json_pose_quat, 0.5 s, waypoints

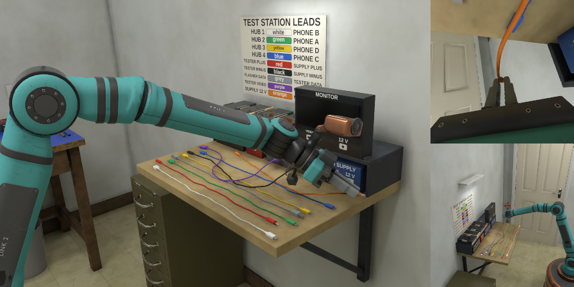R 880 -377 75, 37 -75 -55, 89 45 0, 10. Camera 67 -878 535, 59 74 -33, 77 -64 -7
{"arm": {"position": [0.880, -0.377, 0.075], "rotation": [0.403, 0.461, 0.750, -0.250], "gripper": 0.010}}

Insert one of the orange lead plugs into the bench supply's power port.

{"arm": {"position": [0.886, -0.312, 0.083], "rotation": [0.465, 0.200, 0.856, -0.109], "gripper": 0.000}}
